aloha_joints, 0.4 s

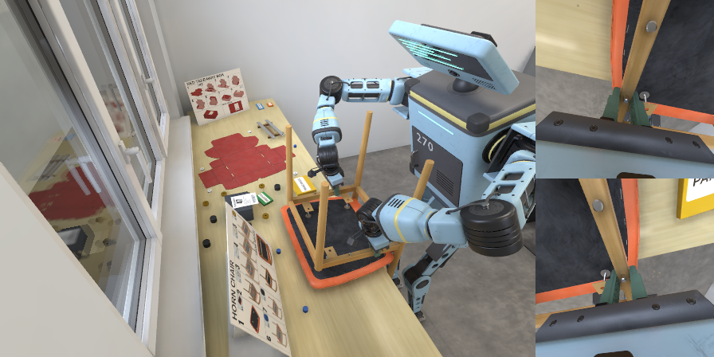R joints 111 30 -121 103 100 -66 67, 396 -148 98, -24 -1 -97, 1 -100 1, 18. L joints 112 35 -123 106 99 -65 65, 394 182 97, -23 -1 -97, 1 -100 0, 18. Torso joints 471. Base. Camera 854 724 945, -14 -77 -62, -97 23 -6
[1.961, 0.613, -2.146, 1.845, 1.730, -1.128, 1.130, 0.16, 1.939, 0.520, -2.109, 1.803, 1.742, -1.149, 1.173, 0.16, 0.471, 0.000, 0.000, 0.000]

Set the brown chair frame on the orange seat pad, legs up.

[1.940, 0.607, -2.150, 1.831, 1.717, -1.119, 1.132, 0.00, 1.916, 0.515, -2.112, 1.788, 1.732, -1.137, 1.174, 0.00, 0.472, 0.000, 0.000, 0.000]
